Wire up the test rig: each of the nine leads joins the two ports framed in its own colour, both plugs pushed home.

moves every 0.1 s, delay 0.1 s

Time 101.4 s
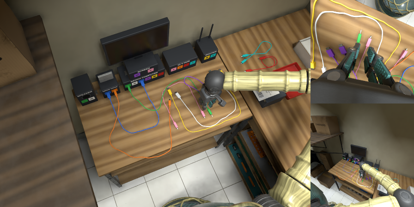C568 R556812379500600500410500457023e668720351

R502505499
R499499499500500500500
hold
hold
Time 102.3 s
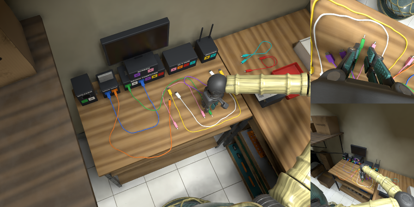C568 R559817379500600500410500456023e670722351

hold
hold
hold
R501511502500500500496
R503521503
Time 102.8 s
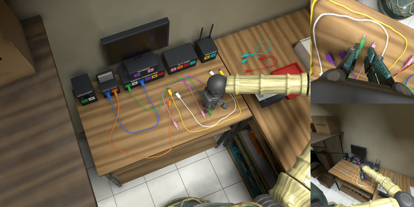C568 R559817379500600500410500456023e669722351

R503523503
R501517501
R499508500
R499503499
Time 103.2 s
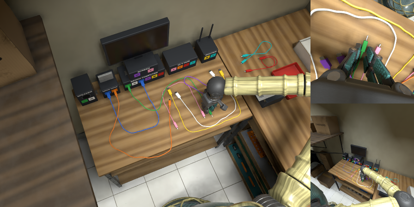C568 R560825380500600500410500456019e668724352

hold
hold
R500501499500500500490
R500501499500500500490
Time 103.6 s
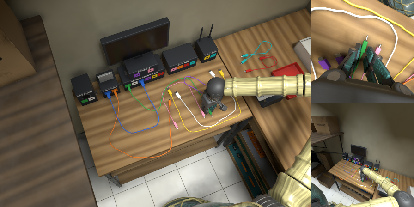C568 R559826380500600500410500456019e668725352

R500501500499500500484
R500500500
hold
hold
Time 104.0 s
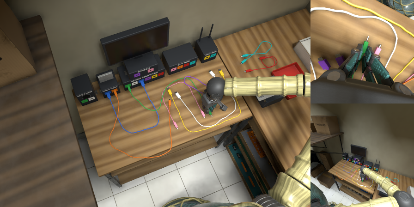C568 R559826380500600500410500456010e668725352

hold
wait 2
R499484500e503498497
R497467501500501500500e504492494
R493453502500506500500e500484494
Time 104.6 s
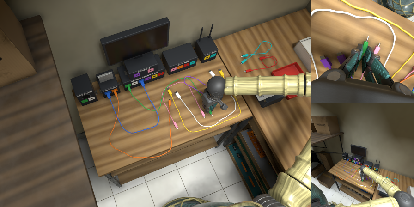C568 R559819380499600500410499456010e670723351

R488448503500512499500e494478497
R483446504500515499500e489475499
R480449503500516499500e485474501
R476450500500519500500e481473502
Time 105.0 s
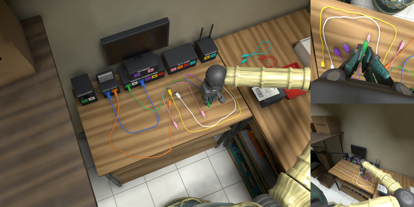C568 R554799381500600500404500473010e667716350

R473451498500522500500e478470502
R470452497500523500500e475468501
R469454496500522500500e473469501
R468455495500521500500e471469500
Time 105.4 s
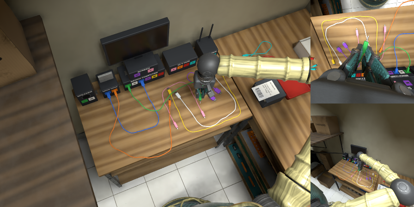C568 R540776380500600500400500509010e655700351

R466456493500521500500e469468499
R463460489500522500500e467468498
R461462487500523500500e464467497
R460466485500523500500e462468496
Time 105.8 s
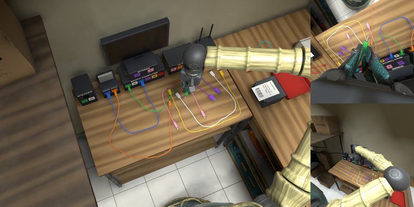C568 R527760377500600500407500537010e645689350

R458468483500523500500e461469494
R457470482500522500500e460470492
R456471481500522500500e459471490
R455473479500523500500e457471488
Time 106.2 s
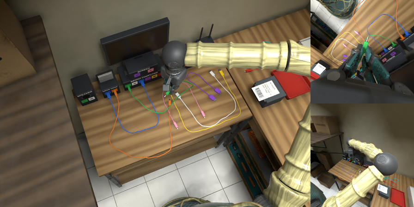C568 R509746370500600500425501566010e628675348

R454477479500524500500e456473486
R453481478501523500500e455475485
R452485477501522501500
R451490476500522501500
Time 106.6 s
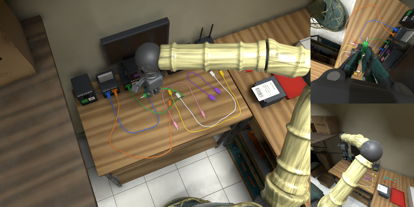C568 R488736360501600500452500588010e608663342

R450494475500522500500e450482483
R450500477500522500500e449487484
R450506479500523501500e449489483
R452516482500524501500e449493483
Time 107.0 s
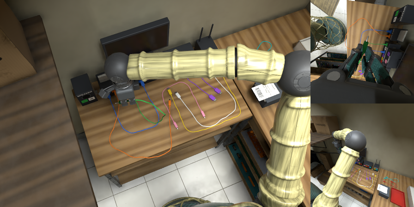C568 R467735350501600500484501599010e586655334

R454526487501525501500e449498485
R460536494501526501500e453504489
R466542499500525501500
R471547502500524501500
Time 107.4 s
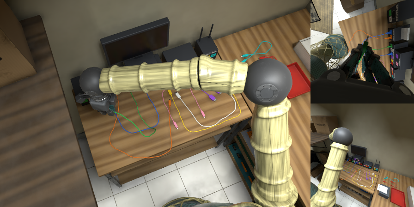C568 R446749345500600500526500597010e559655327

R473549504500523500500
R473549504500522500500e459516497
R473549505501522501500e460518498
R475550505501524501500e460519496
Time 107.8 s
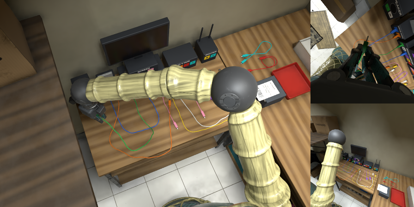C568 R435768346501600499553500585010e545660325

R477550504501526500500e460520493
R480552502501523500500
R483553502501520501500
R486553504500521501500e472529505
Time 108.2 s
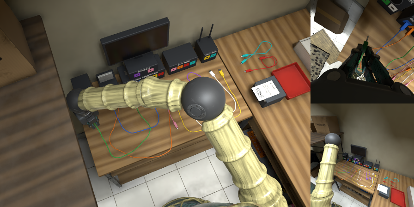C568 R424793347500600500582500558010e523671322

R487551509500522500500e481538521
R484538525500515500500e488542530
R481524539500507501500e490540527
R482512542e491534519
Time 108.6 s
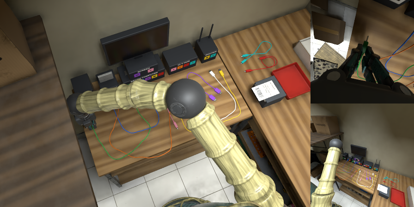C568 R417809357500600499593500537010e516689332

R485506537e492527513
R490508529e493522510
R494513519e494518507
R498511509e496511503
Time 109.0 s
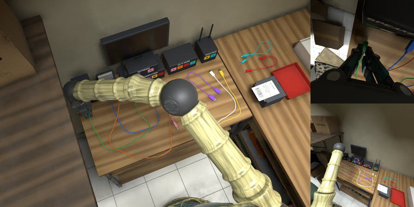C568 R412813369500600499593500537010e513699337

Re499503501
hold
hold
R500500500
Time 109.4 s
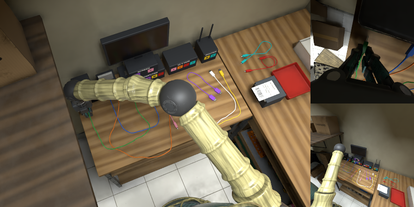C568 R412814370500600500593500537010e512700337

hold
hold
R499499503
R498499506
R498500507
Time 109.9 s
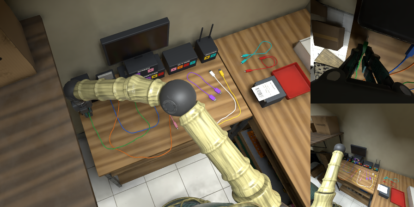C568 R411814371500600499593500538010e512701337

R497500507
R496500510501500500500
R494500513
R493499514502500501500
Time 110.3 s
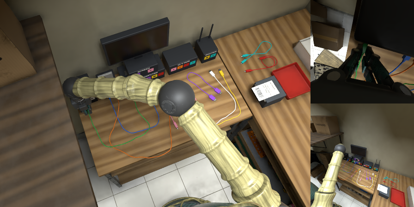C568 R410814375500600500593500537010e511704338

R494499512503500502500
R496499509503499502500
hold
R498499504501499501500
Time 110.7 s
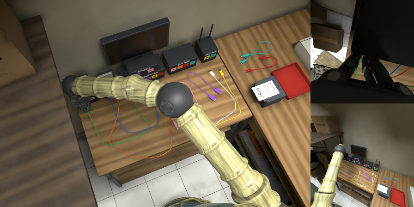C568 R409814376500600501593500537010e510705338

R499498500500500501500
R500498499500500500500
hold
hold
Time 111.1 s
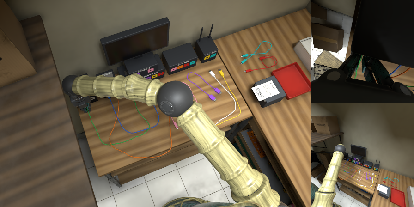C568 R409814376501600500593499537010e510704338

R500499499500500501510
R500499499500500501507
hold
hold
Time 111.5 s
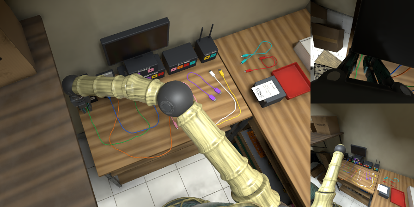C568 R409814376500600500593500537017e511704338

R500498500
R501491499
R503484497500500500507e507491501
R514484496500499500500
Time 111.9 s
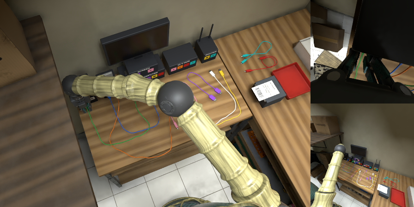C568 R409813376500600500593500537017e511703338

R528489497500498500500
R541494501501498500500
R550498507501497500500
R554500510500497500500e541475513
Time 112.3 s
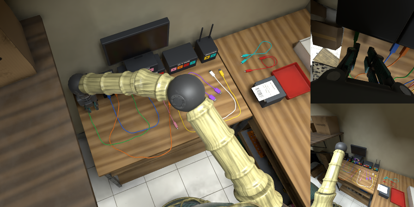C568 R423808376499600501592500540024e524690340

R555500510500497501500e543477513
R555500510501497501500e541479510
R554500509501497500500e540481508
R553500510501497500500e539482507
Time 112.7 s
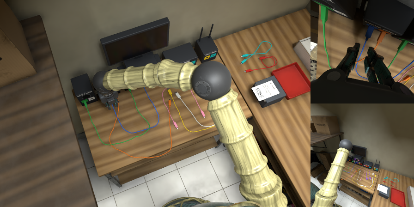C568 R444808379498600502590501544024e538682344

R554501510501497500500e539484506
R554500509501497500500e540486505
R554500509501497499500e540487505
R553499510501497500500
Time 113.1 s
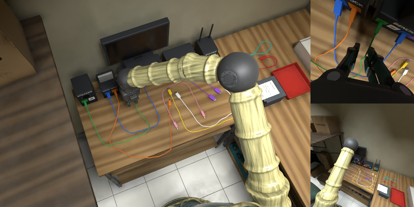C568 R468808383497600504588501548024e556675346

R554500510500497500500
R554500509500497500500
R553500509501497500500e542493501
R554500510501497500500e544494500
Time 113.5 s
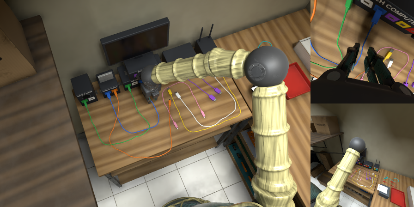C568 R491808388496600505586501552024e574670348

R554501509501497500500e543495499
R552505509501497500500e541498500
R550510509501497499500e536501501
R541516508e525505503
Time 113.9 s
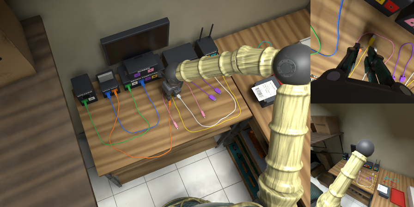C568 R514809392495600507583501556024e593668348

R529519505
R514513502
R504504500
hold
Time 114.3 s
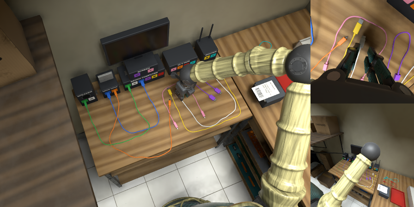C568 R528816394495600507582500557024e601670349

hold
R499500500
hold
R499501500
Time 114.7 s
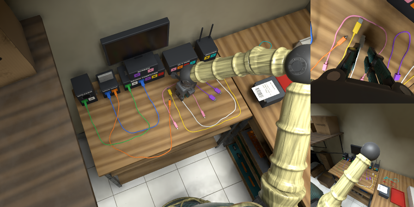C568 R528816394495600507582500557024e601670349

R496510498500501500500
R494519496
R495520496
R498515498
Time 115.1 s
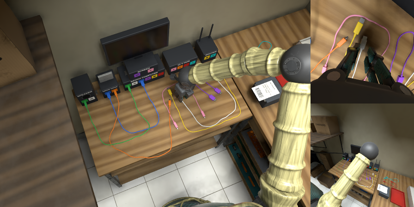C568 R526820393496600507583500556024e597672350

R500508499
R500503500
hold
R500499500500500500476
